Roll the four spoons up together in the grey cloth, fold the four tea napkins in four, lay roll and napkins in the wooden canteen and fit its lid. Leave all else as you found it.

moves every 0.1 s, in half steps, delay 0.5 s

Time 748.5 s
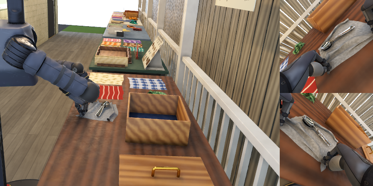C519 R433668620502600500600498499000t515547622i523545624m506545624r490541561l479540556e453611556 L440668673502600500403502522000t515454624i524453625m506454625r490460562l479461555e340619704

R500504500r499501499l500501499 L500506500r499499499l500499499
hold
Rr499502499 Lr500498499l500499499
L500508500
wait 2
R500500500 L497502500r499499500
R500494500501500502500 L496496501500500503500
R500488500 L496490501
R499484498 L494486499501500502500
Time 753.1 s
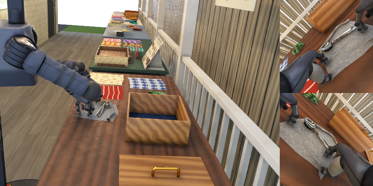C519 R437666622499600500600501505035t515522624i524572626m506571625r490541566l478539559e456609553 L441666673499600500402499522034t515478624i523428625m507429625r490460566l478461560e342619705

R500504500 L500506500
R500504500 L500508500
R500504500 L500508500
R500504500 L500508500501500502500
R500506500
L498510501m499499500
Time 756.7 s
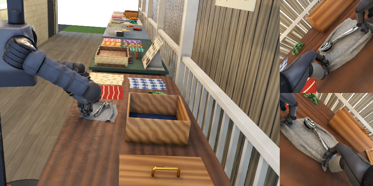C519 R437668622500600500600500505000t516543623i523557624m506555624r490542557l479541552e456610554 L442668673500600500403500522000t516459623i523445625m506445624r490458557l478459552e342620704

Rt500498501r500500502 Lr500500502
Rt500502500i500499500m500499500 Lt500498500i500501500m500502500
R500506500t501514495i499493498m500493497r500500499 L497510502t502485494i499507497m499508496r500500499
R500506500t504528486i497486494m499487493r500500497l500500498 L497508502t504471485i497515493m499515492r500500497l500500498
R500504500t506536477i496481490m499482489 L497506502t506463477i496519491m498519489
Ri496481491r500500497l501501498 Lr500500497l501499498
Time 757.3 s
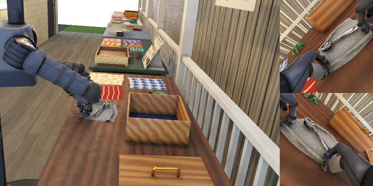C519 R437668622500600500600500505001t515540623i523557625m506556625r490540563l479540557e456610554 L442668673500600500402500522001t515461624i523444625m507444625r490459563l479460557e342620704

Rt505535478r500500497l501501498 Lr500500497l501499498
Rl501501498 L498506501t505463477i496519491l501499498
Rm500489493r500501497l500500498 Lr500499497l500500498
Rt503533479l500500498 Lm498519489l500500498
Rr500501498l500500498 Li497520490l500500498
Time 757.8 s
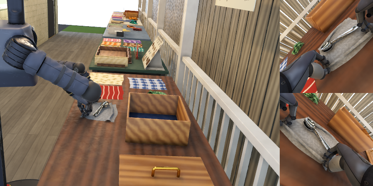C519 R437668622499600500600501505000t517545622i525555624m505551623r490541561l478540556e456610554 L441668673500600500403500522000t516457623i523447624m509446624r490460561l478460556e342620704

Rl500501498 Lr499499498l500499498
Rm499489493r500501499 L498504504
R503498500 L495496503r500499499
R503492500r499501499 L492486503r500499500
R504486499t502533479 L496478501
R506482498500500503500i491480491 L500474500500500503500
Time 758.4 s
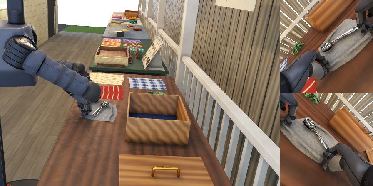C519 R437668621499600500600501505000t519547622i528555624m505547621r490542557l478541552e456610554 L441668673500600500403500522000t515457623i522447624m506447624r490459557l479459552e342620704

R508484497499500506500 L506474501501500504500
R510486497499500506500m499488493 L513478501502500506500
R512488499500500507500 L516480498501500509500
R512488499500500507500t503533479i494477489 L516480498501500509500
R510488497499498508500 L518480497501500509500
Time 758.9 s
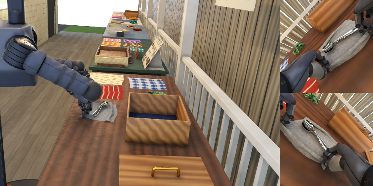C519 R437665622499600500600501505000t519547622i528555625m506547621r490543556l478542551e456609553 L440664673499600500403499522000t515457623i523447624m506447624r490457556l478458551e342618705

R510488497499500508500 L519482499501500509500
R513490498500500507500 L520484500503500508500
R515492497501500509500 L522484499503500508500
R515494497500500510500 L523486498501500509500
R515494497499500508500e507486490 L523490498501500509500
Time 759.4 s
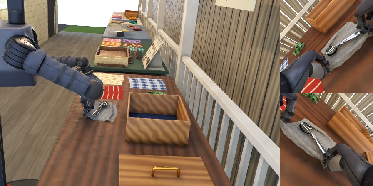C519 R440662621492600499600508506000t518548622i524557626m505547621r489543556l478542551e458607550 L444658673492600502403492522000t515457623i523447624m506447624r490457556l478458551e349618706

R515494497499500508500 L525492497503500508500
R516496498499500508500 L526494499503500508500
R518496497499500508500 L526494499503500508500
R517496496500500507500 L526494499502500506500
R515498497500500507500 L523496498502500506500
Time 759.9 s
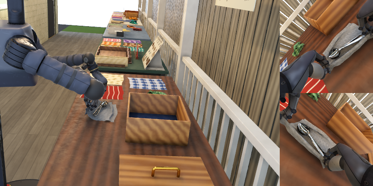C519 R443659621484599499598516506000t518548622i523558626m505547621r489543556l478542551e460605547 L449654673484599503404483522000t515457623i523447624m506447624r490457556l478458551e360619705

R513498498500500507500 L520496498502500506500
L513498501501500504500
hold
R499500498
L498498501
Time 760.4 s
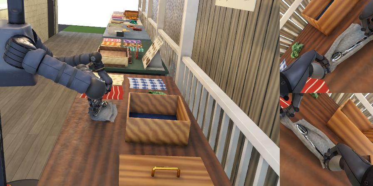C519 R448658620476597499597524506000t518548622i523558626m505547621r489543556l478542551e462602543 L456652672476597505405476521000t515457623i523447624m506447624r490457556l478458551e371619702

hold
hold
R506504498498500504500 L507502500501500502500
R512506496497500507500 L514504500502500506500
R515506497499500508500 L519504499503500508500
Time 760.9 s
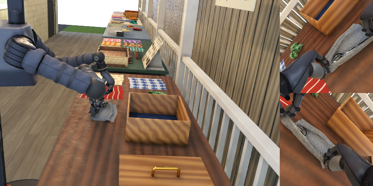C519 R449657620474596499596526506000t518548622i523558626m505547621r489543556l478542551e462602542 L458652672474596506406473521000t515457623i523447624m506447624r490457556l478458551e376619701

R515506497499500508500 L519504499503500508500
R514506495499500508500 L517504500502500506500
R514506495499500508500 L514506500500500507500
R515508497500500507500 L514506500500500507500
R514510495500500507500 L516508498502502506500
R512510496497500507500 L514510500503502508500
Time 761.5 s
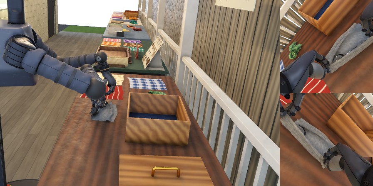C519 R451658620470595498595530505000t518548622i523558626m505547621r489543556l478542551e462602541 L461653671470595507407469521000t515457623i523447624m506447624r490457556l478458551e380619699

R512510496497500507500 L513512501503500508500
R510512497500500507500 L513512501502500506500
R512512496500500507500 L512512499501500504500
R512512496499502506500 L512512499501500504500
R509512496499500506500 L513512501502500506500
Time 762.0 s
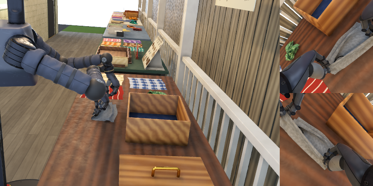C519 R455659619463593498593538505000t518548622i523558626m505547621r489543556l478542551e462602539 L465654671464593508410463521000t515457623i523447624m506447624r490457556l478458551e387618696

R508512497499500506500 L512512499502500506500
R509512496499500506500 L510512500502500503500
L506508501501500502500
hold
R499502498
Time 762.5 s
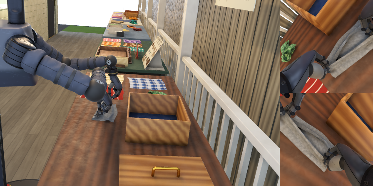C519 R458662619457590498590543505000t518548622i523558626m505547621r489543556l478542551e462603538 L468658670458590510412457521000t515457623i523447624m506447624r490457556l478458551e392617693

hold
L501500502
R502504499498500501500 L503504500501500502500
R504506499498500504500 L504510499
R506508498 L504512499500498503500
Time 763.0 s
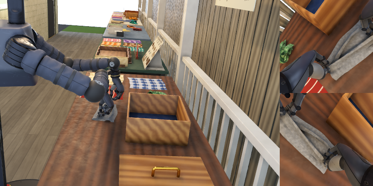C519 R460664619453588497588547505000t518548622i523558626m505547621r489543556l478542551e462603538 L470660670455588511414453520000t515457623i523447624m506447625r490457556l478458551e396617690

R506508498500500503500 L504512499501498504500
R504508499500500503500 L506510498
R504508499500500503500 L505510497501500502500
L502506499
hold
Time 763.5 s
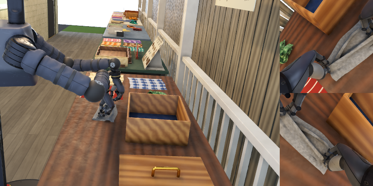C519 R461665619452588497587548505000t518548622i523558626m505547621r489543556l478542551e462603538 L471661670454588511414452520000t515457623i523447624m506447625r490457556l478458551e396617690

hold
R500498500t503528482i496479490m500491495r500500501l500500501 Lt505467481i497516492m499516490l500500501
R503498500t500509494i499491495m501504500r500500503 L503498500t502486493i499504497m500503496r500500503l501502502
R503496500t497485502i498506499m501518504r501498508l500499504 Lt500510500i501489500m501489500r500502508l500501504
R503496500t496474504i494513500m501523505r500499506l501498505 L503496500t500519502i501484501m500483501r500501506l500502505
R503494500t495469505i496512500m501527506 L503494500t499524502i501483501m500483501l500501504
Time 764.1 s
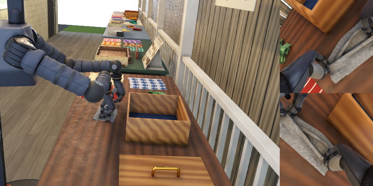C519 R462666619450587497586550505000t518548622i523558626m505547621r489543556l478542551e461604538 L472663670452587511415450519000t515457623i523447624m506447625r490457556l478458551e398617688

R504488499500502497500t497480502i499508500m501514502r500500502e506488498 L503490500499502498500t499515502i500490501m500490501r500500502l500500502
R502478499501502492500t499494500i500503500m500504500r500500502l500500502 L502482499498502494500t500505500i500497500m500498500r500500502l501500502
R499470498502500486500t500501500r500500502 L500474500496500488500i500501500
R499468498500498483500m500498500r500500502l500500502 L498470501496500483500t500499500r500500502
R496466498500500483500r500499501 L497468502497500482500r500501501l500500502
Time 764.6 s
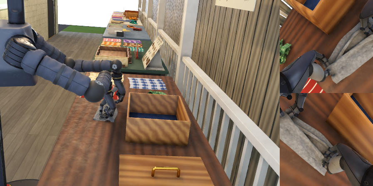C519 R462665619450587497586550505016t517533624i524565625m506563624r490541563l478540555e461604538 L472663670452587511415450519017t515468623i524435625m506435625r490459563l478460556e399617688

R497466500502500482500r500499501 L497468502497500482500
R499466498502500482500l501500501 L498468501496500483500r500501501
R498470497501500484500 L498472501495500486500
R497474500501500487500l501499501 L498476501496500488500
L500486500499500491500
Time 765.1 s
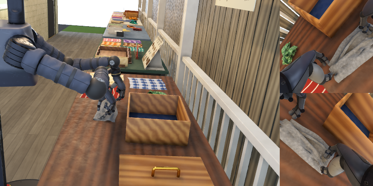C519 R463659618460592498592540505033t515523624i524570625m506571625r490541565l478540558e463600537 L473657670461592509411460521032t515477624i524430625m506430625r490459565l479461558e396617691

R500496500
hold
hold
L495504496501498504500t500505500i500495500m500495500
L488506494500496507500t500513500i500487500m500487500
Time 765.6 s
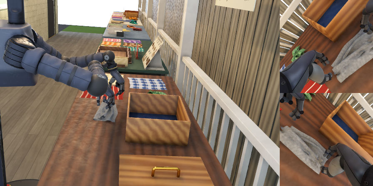C519 R463651618474597499596526505032t515523624i524570625m507570625r490540566l479539560e465596537 L473649670474596506406473522032t515477624i524430625m506430625r490460566l478461560e390617695

L487508492500496507500t500519500i500481500m500481500
L489508491500496507500
L489508491503496508500
L489510491503494508500
L489510491500496507500
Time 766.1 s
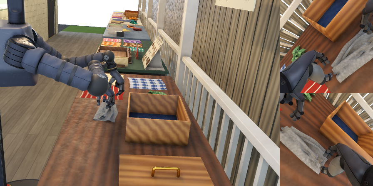C519 R463651618474597499596526505032t515523624i524570625m507570625r490540566l479539560e465596537 L472650670473596506406472521036t515479624i524428625m506428625r490460566l478461560e390617695

L490512493499496506500
L492514496501498504500
L495516496502498503500
L496516498501498502500
L499516498
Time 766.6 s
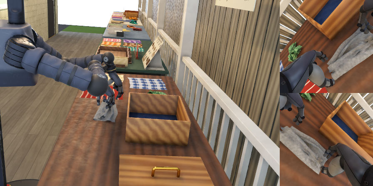C519 R463651618474597499596526505032t515523624i524570625m507570625r490540566l479539560e465596537 L469652668467594506407466516070t515496624i524411625m506411625r490460566l478461560e390618694

L499518498
L499518498
L500518500
L500516500
L500516500
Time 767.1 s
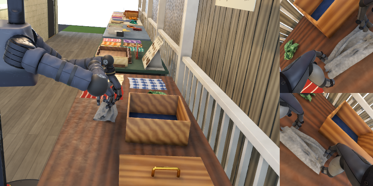C519 R463651618474597499596526505032t515523624i524570625m507570625r490540566l479539560e465596537 L467656666463593506408462514071t515496624i524411625m506410625r490460566l478461560e390620693

L500514500
L500508500
hold
hold
L499500498
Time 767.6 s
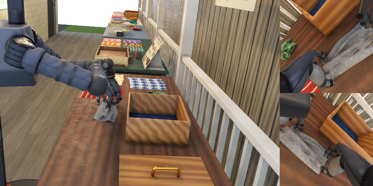C519 R463651618474597499596526505032t515523624i524570625m507570625r490540566l479539560e465596537 L467661666463593506408462514071t515496624i524411625m506410625r490460566l478461560e388621692

L499502498
L500504500
hold
L500502500
L500504500
L500504500
hold
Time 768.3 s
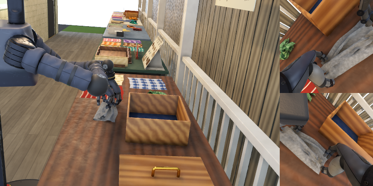C519 R463651618474597499596526505032t515523624i524570625m507570625r490540566l479539560e465596537 L467663666463593506408462514071t515496624i524411625m506410625r490460566l478461560e388622691

L498504501
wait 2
L502502499500500503500i500498500
L507502500501500504500
R500500500 L514504500502500506500
L517504500
L516504501501500504500i500496500m500499501
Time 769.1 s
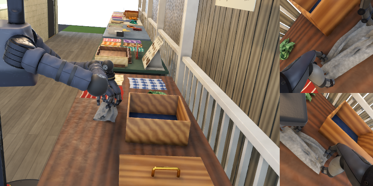C519 R463651618474597499596526505032t515523624i524570625m507570625r490540566l479539560e465596537 L467664666463593505408463514070t515496624i524411625m506411625r490460566l478461560e388622691

L516504501502500506500i500495500
L516504501502500506500m500498501
L516504501501500504500i500494500
L517506500501500504500
L516506501502500506500i500494500m500497500
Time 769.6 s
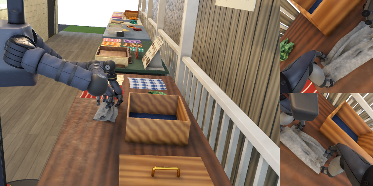C519 R463650618474597499596526505032t515523624i524570625m507570625r490540566l479539560e465596537 L469664666461592506409461514069t515496624i524413625m506411625r490460566l478461560e391621690

L516506501502500506500
L516506501502500506500i500493500
L516506501502500506500m501497500
L514506500502500506500i500492499
L511506502501500504500
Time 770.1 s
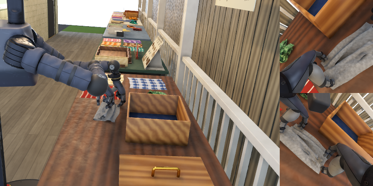C519 R463650618474597499596526505032t515523624i524570625m507570625r490540566l479539560e465596537 L473663666458591506411458514069t515496624i524412626m506412626r490460566l478461560e397619687

Li501491499
hold
Lm499498500
hold
R500500500502500499500t500491500i500509500m500509500 L498500501i501492498
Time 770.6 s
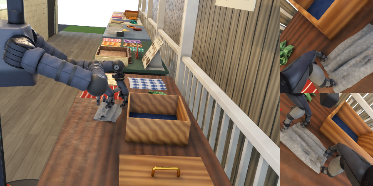C519 R463650618474597499596526505032t515523624i524570625m507570625r490540566l479539560e465596537 L478663666455589507412454514070t515496624i523413626m507410625r490460566l478461560e403616684

R498500501502500496500t500483500i500517500m500517500 L496488501499498498500
R497498502504502495500t500483500i500517500m500517500 L496472501495498493500m500501500
R492494503505504494500 L491456501493498490500i500503500m500502500
R488494501507504493500 L484454502491496484500i499506501
R487496502509506489500e500500497 L476462500488496477500i499506501
R490498503510508486500 L470472499486496473500
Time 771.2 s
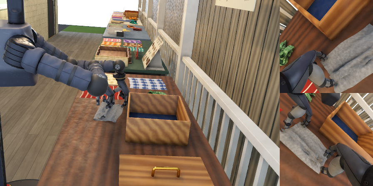C519 R463650618475597499597525505040t515520625i524575625m507575625r490540566l479539560e465596537 L479662666454589507413453514074t515496624i524406625m506408625r490460566l478461560e403616684

R488500504510506486500 L467482499486496473500
R487500502511506487500 L467488499486496473500
R488500501510508486500 L467490499486498473500i500501500
R490500503510508486500 L466492497485498472500
R488500504510506486500 L464494498485498472500
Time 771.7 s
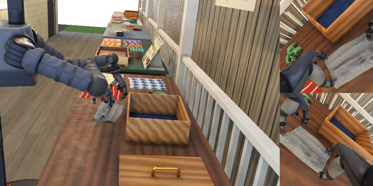C519 R461649619483598507599517502068t515505624i524589625m507589625r490540566l479539560e464597537 L475652666469595498406470515072t515496624i524409625m506410625r490460566l478461560e395618690

R487500502510506486500 L466496500487496472500
R488500504510508486500 L466496497487496472500
R490502503508506487500 L468496496487498475500
R490502503507504490500 L474496499489498478500
R492500503505504494500 L483498500493498483500
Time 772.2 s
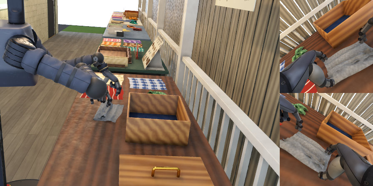C519 R458649620497599517600503496069t515505624i524589625m507589625r490540566l479539560e463600538 L467649665496599483401498514071t515496624i524410625m506410625r490460566l478461560e374625696

R497500500502502496500 L492500499
hold
R502500499
hold
hold
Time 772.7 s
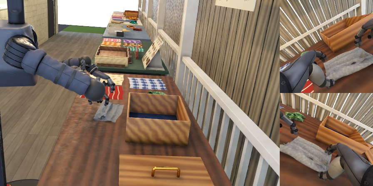C519 R455649621510596525599492491069t515505624i524589625m507589625r490540566l479539560e462603540 L459647664520594473403523510071t515496624i524410625m506410625r490460566l478461560e352628697

R502508503499502498500t500505500i500495500m500496500e500498507 L504508495500502503500t500495500i500506500m500504500
R503518508500504497500m500495500e498502511 L510520486t500494500m500505500
R505526511499504496500t500505500i500494500m500495500 L515530480500504503500t500494500m500505500
R505532511498504494500t500505500i500497500 L516536478499504506500t500495500i500503500
R504534509499504496500t501516499i499492500m500493499r500500498l500501498 L512538482499504506500t501486499i500507500m500507499r500500497l501500498
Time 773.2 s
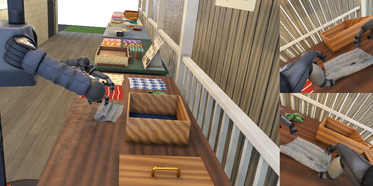C519 R455649621511596525599491490069t515505624i524589625m507589625r490540566l479539560e461604540 L459647664522594472404525510071t515496624i524410625m506410625r490460566l478461560e350628697

R502534506500502497500t500504500i500497500m500497500r500500499l500500499 L508536487t500499500i500500501m500501500r500500499l501500500
R500528503t500497500i500501500m499500500r500500501l500500501 L504530492i500499500
R498524501m500503500r500500501l500500501 L500526497r500500501
R500522500m500502500 L499522498r500500501
R500522500e497504502 L499522498t500502500
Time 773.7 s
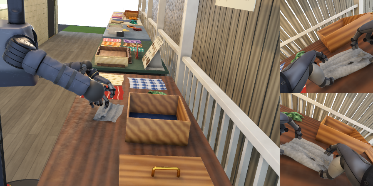C519 R457656624516596523598487487056t515511624i524582625m507583625r490540566l479539560e460605544 L462655659517594471403521513058t515489624i524417625m506416625r490460566l478461560e353630694

R500520500 L500520500t500501500
R500516500 L500516500
R500510500 L499510498
hold
hold
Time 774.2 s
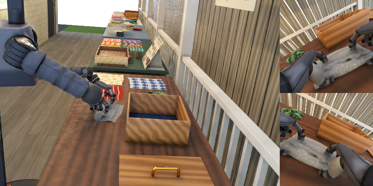C519 R457663624517596524598486486056t515511624i524582625m506582625r490540566l479539559e458609544 L462662658516594471403521513057t515489624i524417625m506417625r490460566l479461560e354633692

hold
Rt500506500i500495500m500495500 L503500500504500512500t500494500i500505500m500505500
R497500500501500502500 L506500501505500521500
Ri500495500m500495500 L506500501503500515500i500505500m500505500
Rt500504500i500495500m500495500 Lt500496500i500505500m500505500
R500500500t500504500i500495500m500495500 Lt500496500i500505500m500505500
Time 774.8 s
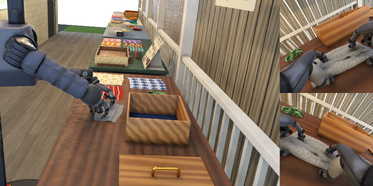C519 R457666624517596524598486486056t515511624i524582625m506582625r490540566l479539559e457610545 L462665658516594471403521513058t515490624i524417625m506417625r490460566l479461560e353633691

Rt500504500i500495500m500495500 Lm500505500
Rt500504500i500495500m500495500 Lt500496500i500504500m500506500
Rt500504500i500495500m500495500 Lt500495500i500504500
Rt500504500i500495500m500495500 Li500504500m500506499
Rt500504500i500495500m500495500 Lt500495500i500504500m500506499
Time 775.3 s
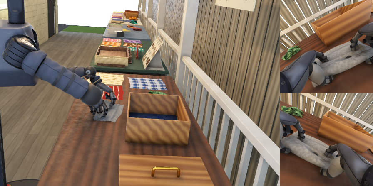C519 R457666624516596524598487486044t515517624i524576625m506577625r490540566l479539559e457610544 L463666658506596473401510513047t515485624i524423625m506422625r490460566l479461560e359633691

Rt500505500i500495500m500495500 Lt500495500i500504501
Rt500505500i500495500m500495500 Lt500494500i500504501m500506500
Rt500505500i500495500m500495500 Lt500494500i500505500m501500500
Rt500505500i500495500m500495500 Lt500493500i500507500m500499500
Rt500505500i500495500m500495500 Lt500493499i500507499
